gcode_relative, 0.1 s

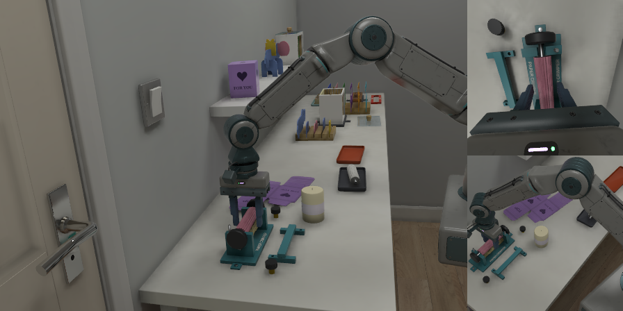R 590 297 61, 0 0 -100, 98 18 1, 48. Base. Camera 122 1201 543, 46 -84 -30, -89 -45 -8

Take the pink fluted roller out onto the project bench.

G91 G1 X0.0 Y0.0 Z0.0 A-0.1 B0.1 C0.0 S7.6
